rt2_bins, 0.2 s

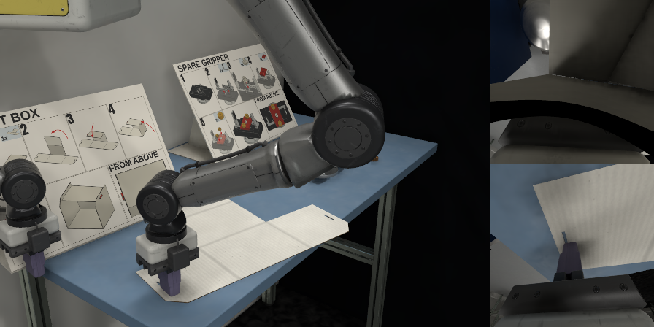R 82 -167 14, 0 0 -100, 76 -64 0, 0. L 88 104 9, 0 1 -100, 84 -54 -1, 0. Base. Camera -692 -475 584, 90 20 -38, 21 -98 0

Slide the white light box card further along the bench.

0 128 128 126 128 128 128 255 129 129 128 128 128 128 254 128 128 128
